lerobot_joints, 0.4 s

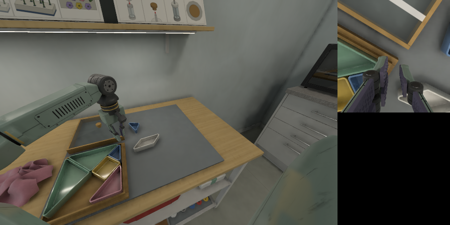R joints -47 109 76 105 67 98 101, 676 -75 83, -1 0 -100, 30 -95 -1, 17. Torso joints 574. Base. Camera 229 -50 472, 68 -47 -56, -57 -82 0
{"j1.pos": -46.6, "j2.pos": 109.2, "j3.pos": 76.5, "j4.pos": 104.7, "j5.pos": 67.4, "j6.pos": 98.1, "j7.pos": 100.9, "grip.pos": 14, "t1.pos": 574.1, "forward.pos": 0.0, "left.pos": 0.0, "turn_left.pos": 0.0}

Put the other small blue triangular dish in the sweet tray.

{"j1.pos": -31.1, "j2.pos": 108.2, "j3.pos": 81.8, "j4.pos": 87.8, "j5.pos": 72.0, "j6.pos": 98.5, "j7.pos": 111.4, "grip.pos": 14, "t1.pos": 574.1, "forward.pos": -0.1, "left.pos": 0.2, "turn_left.pos": 0.0}
